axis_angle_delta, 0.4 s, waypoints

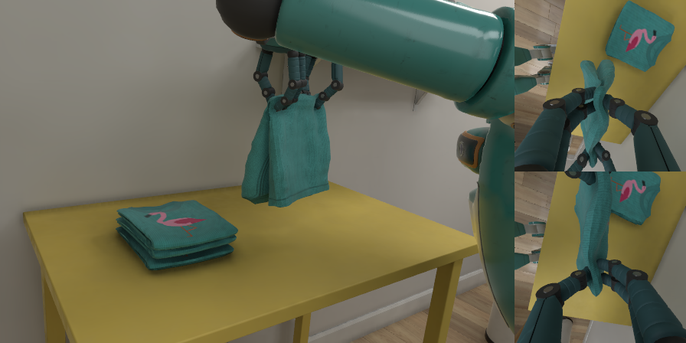R 491 -25 1064, 13 14 -98, 99 2 13, 2, tips 0 -16 145, 12 2 147, -12 4 146. L 492 105 1066, 7 -9 -99, 100 0 8, 2, tips 0 10 146, 12 -11 146, -12 -8 147. Base. Camera 63 780 1138, 55 -80 -25, -81 -58 7

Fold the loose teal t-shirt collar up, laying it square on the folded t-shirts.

right position: 0.0 0.0 0.0; rotation: -0.63 0.20 -0.75 0.1; gripper: 0.0; thumb: 0.0 2.7 -1.4; index: 0.0 -2.3 -1.3; middle: 0.0 -1.8 -0.9
left position: 0.0 0.1 0.0; rotation: -0.48 -0.35 -0.80 0.1; gripper: 0.0; thumb: 0.0 -2.8 -1.6; index: 0.0 2.1 -1.0; middle: 0.0 2.5 -1.3
base: 1.2 5.8 -3.0
